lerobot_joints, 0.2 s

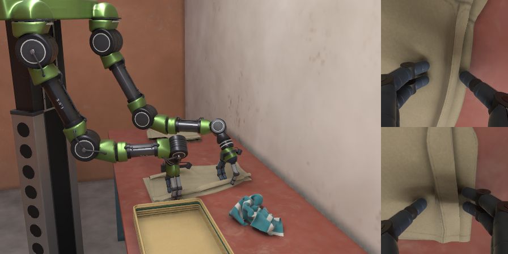R joints -27 16 77 39 -102 79, 462 52 821, 0 0 -100, 69 -73 0, 50, tips 0 -34 145, 12 32 147, -12 33 147. L joints 9 21 70 29 -62 131, 643 265 823, -1 0 -100, 84 -54 -1, 42, tips 0 30 146, 12 -29 146, -12 -29 146. Torso joints 678. Base. Camera 1051 -1324 1539, -33 90 -28, 94 35 0
{"right_j1.pos": -27.3, "right_j2.pos": 15.7, "right_j3.pos": 76.7, "right_j4.pos": 39.1, "right_j5.pos": -102.0, "right_j6.pos": 78.8, "right_grip.pos": 39, "right_thumb_x.pos": 0.0, "right_thumb_y.pos": -33.8, "right_thumb_z.pos": 145.3, "right_index_x.pos": 11.5, "right_index_y.pos": 32.4, "right_index_z.pos": 147.0, "right_middle_x.pos": -11.5, "right_middle_y.pos": 33.2, "right_middle_z.pos": 147.0, "left_j1.pos": 9.3, "left_j2.pos": 20.6, "left_j3.pos": 70.0, "left_j4.pos": 29.0, "left_j5.pos": -62.4, "left_j6.pos": 131.1, "left_grip.pos": 33, "left_thumb_x.pos": 0.0, "left_thumb_y.pos": 30.1, "left_thumb_z.pos": 145.8, "left_index_x.pos": 11.5, "left_index_y.pos": -29.1, "left_index_z.pos": 146.2, "left_middle_x.pos": -11.5, "left_middle_y.pos": -29.1, "left_middle_z.pos": 146.2, "t1.pos": 677.8, "forward.pos": 0.0, "left.pos": 0.0, "turn_left.pos": 0.0}

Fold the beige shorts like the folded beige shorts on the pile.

{"right_j1.pos": -27.3, "right_j2.pos": 15.7, "right_j3.pos": 76.5, "right_j4.pos": 39.0, "right_j5.pos": -101.9, "right_j6.pos": 78.7, "right_grip.pos": 39, "right_thumb_x.pos": 0.0, "right_thumb_y.pos": -32.5, "right_thumb_z.pos": 144.9, "right_index_x.pos": 11.5, "right_index_y.pos": 31.0, "right_index_z.pos": 146.5, "right_middle_x.pos": -11.5, "right_middle_y.pos": 31.9, "right_middle_z.pos": 146.5, "left_j1.pos": 9.3, "left_j2.pos": 20.6, "left_j3.pos": 69.9, "left_j4.pos": 29.0, "left_j5.pos": -62.3, "left_j6.pos": 131.0, "left_grip.pos": 33, "left_thumb_x.pos": 0.0, "left_thumb_y.pos": 28.6, "left_thumb_z.pos": 145.3, "left_index_x.pos": 11.5, "left_index_y.pos": -29.2, "left_index_z.pos": 146.1, "left_middle_x.pos": -11.5, "left_middle_y.pos": -29.1, "left_middle_z.pos": 146.2, "t1.pos": 677.7, "forward.pos": 0.0, "left.pos": 0.0, "turn_left.pos": 0.0}
